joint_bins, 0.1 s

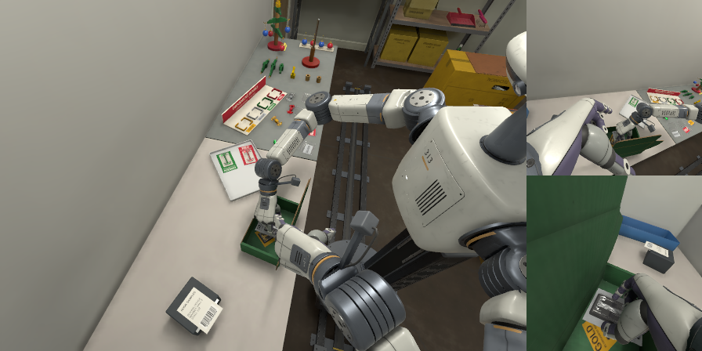R joints 56 39 -79 93 95 -50 -20, 471 -51 70, -32 14 -94, 40 92 0, 27, tips 15 18 124, 15 75 125, 7 45 62, -10 43 56, -22 42 51. L joints 75 62 -52 122 103 -62 58, 443 108 430, -30 -66 -69, -94 32 10, 72, tips 15 12 123, 15 -106 124, 6 -43 74, -10 -40 66, -22 -39 60. Torso joints 740. Base. Camera 538 325 909, -2 -59 -81, -100 1 2

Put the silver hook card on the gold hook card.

125 126 128 124 128 130 124 32 128 128 128 128 128 128 128 128 128 128 128 128 128 128 128 128 128 128 128 128 128 128 190 128 128 128 128 128 128 128 128 128 128 128 128 128 128 128 128 128 128 128
